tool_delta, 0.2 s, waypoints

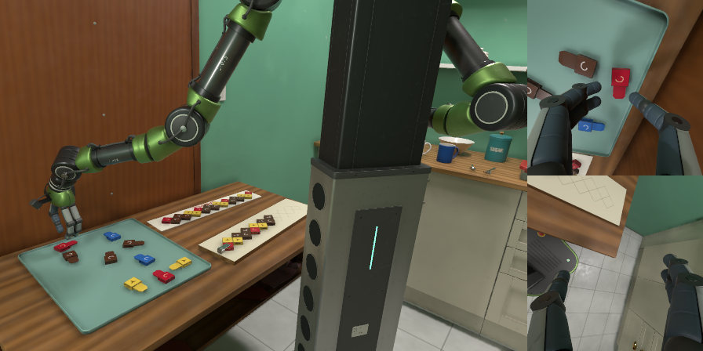R 331 354 1126, -17 83 53, 26 -49 84, 126, tips 0 -75 146, 12 74 147, -12 74 147. L -571 506 928, 0 100 0, -87 0 50, 39, tips 0 29 145, 12 -27 147, -12 -27 146. Base. Camera 570, 1 31 95, 100 -5 0

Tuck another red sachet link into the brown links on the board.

R499500500499501500500i500500500m500500500 L513507503500501496499t500500500i500501500m500501500 B500500500
